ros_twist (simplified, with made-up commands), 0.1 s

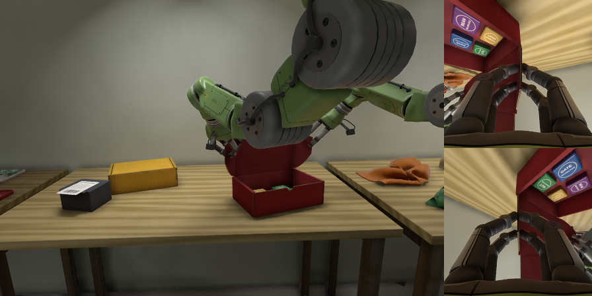R 604 -134 197, 51 41 -75, -67 74 -5, 0, tips 18 -6 146, 18 7 145, -18 7 146, -18 -6 145. L 606 163 187, 49 -43 -76, 69 72 4, 0, tips 19 9 147, 18 -5 145, -18 -7 146, -18 7 146. Base. Camera -239 434 402, 94 -27 -23, -28 -96 -3

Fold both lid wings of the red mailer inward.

right_twist: {linear: {x: -0.030, y: 0.026, z: -0.002}, angular: {x: 0.04, y: -0.08, z: -0.71}}
right_gripper: {position: 0.000}
right_thumb: {thumb_x: 0.000, thumb_y: 0.000, thumb_z: 0.000}
right_index: {index_x: 0.000, index_y: 0.000, index_z: 0.000}
right_middle: {middle_x: 0.000, middle_y: 0.000, middle_z: 0.000}
right_ring: {ring_x: 0.000, ring_y: 0.000, ring_z: 0.000}
left_twist: {linear: {x: -0.031, y: -0.026, z: -0.009}, angular: {x: -0.06, y: -0.08, z: 0.71}}
left_gripper: {position: 0.000}
left_thumb: {thumb_x: 0.000, thumb_y: 0.000, thumb_z: 0.000}
left_index: {index_x: 0.000, index_y: 0.000, index_z: 0.000}
left_middle: {middle_x: 0.000, middle_y: 0.000, middle_z: 0.000}
left_ring: {ring_x: 0.000, ring_y: 0.000, ring_z: 0.000}
cmd_vel: {linear: {x: 0.000, y: 0.000}, angular: {z: 0.00}}
